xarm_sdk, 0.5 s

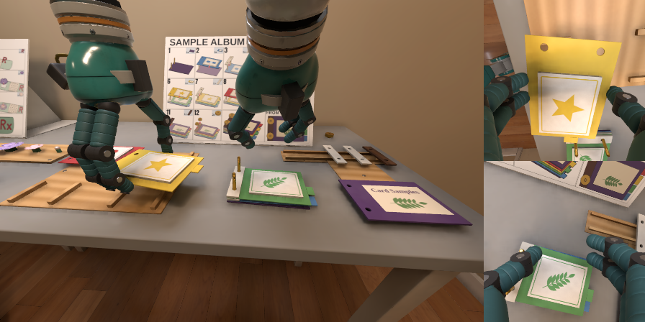R 458 -64 86, 59 -11 -80, 13 -97 23, 49, tips 0 -34 145, 12 32 147, -12 33 147. L 417 132 64, -1 0 -100, 96 -26 -1, 86, tips 0 56 145, 12 -47 147, -12 -47 147. Base. Head -3 30. Camera 198 -5 189, 87 -4 -50, -5 -100 0
right.set_servo_cartesian([458.5, -64.0, 86.4, 164.2, -33.7, 16.6])
right.set_gripper_position(333)
right.move_thumb(0.0, -33.9, 145.4)
right.move_index(11.5, 32.2, 146.7)
right.move_middle(-11.5, 33.1, 147.2)
left.set_servo_cartesian([417.0, 132.5, 63.9, -179.2, 0.3, 74.7])
left.set_gripper_position(581)
left.move_thumb(0.0, 56.3, 145.4)
left.move_index(11.5, -46.7, 146.5)
left.move_middle(-11.5, -47.4, 146.7)
base.move(0.0, 0.0, 0.0)
head.move(-3.0, 29.9)

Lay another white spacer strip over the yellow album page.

right.set_servo_cartesian([503.1, -176.8, 80.1, 165.1, -33.9, 17.4])
right.set_gripper_position(338)
right.move_thumb(0.0, -34.1, 145.4)
right.move_index(11.5, 32.8, 146.7)
right.move_middle(-11.5, 33.4, 147.1)
left.set_servo_cartesian([420.1, 52.9, 75.8, -179.5, 0.2, 77.8])
left.set_gripper_position(483)
left.move_thumb(0.0, 49.8, 145.9)
left.move_index(11.5, -41.7, 146.5)
left.move_middle(-11.5, -43.5, 146.8)
base.move(0.1, 0.1, 0.0)
